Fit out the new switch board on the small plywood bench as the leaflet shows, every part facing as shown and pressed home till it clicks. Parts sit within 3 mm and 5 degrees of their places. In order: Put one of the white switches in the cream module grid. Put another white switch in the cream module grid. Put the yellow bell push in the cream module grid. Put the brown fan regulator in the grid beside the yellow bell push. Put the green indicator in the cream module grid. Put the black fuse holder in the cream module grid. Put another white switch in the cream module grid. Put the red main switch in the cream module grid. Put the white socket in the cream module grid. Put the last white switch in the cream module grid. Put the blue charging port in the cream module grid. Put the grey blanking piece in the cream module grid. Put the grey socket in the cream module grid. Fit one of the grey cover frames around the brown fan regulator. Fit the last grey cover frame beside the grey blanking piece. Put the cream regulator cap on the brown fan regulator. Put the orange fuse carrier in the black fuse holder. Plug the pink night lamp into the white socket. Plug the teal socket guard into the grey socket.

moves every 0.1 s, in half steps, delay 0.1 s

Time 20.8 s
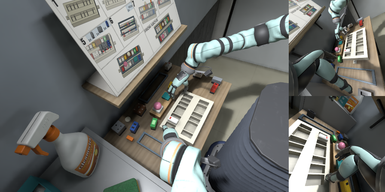C552 R525651364503600492407500463055t513506605i518573606m503573605e613608398 L509625291500600500519500402081t513510603i518411604m503410605e520562197

R532498593496546499500
R530500593496548499500
R530500593496546499500
R530498593496546499500
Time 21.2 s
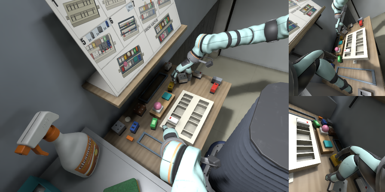C552 R531651385500599487400500499055t513506605i518573606m503573605e626608402 L509625291500600500519500402081t513510603i518411604m503410605e520562197

R530496593496546499500
R530498584498542502500
R526500572498536502500
R520502558498530502500
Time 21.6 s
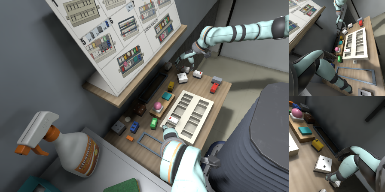C552 R537651404495599484405500531055t513506605i518573606m503573605e635608405 L509625291500600500519500402081t513510603i518411604m503410605e520562197

R515506543500522500500
R510508524500512500500
R505508509500506500500
R502504502
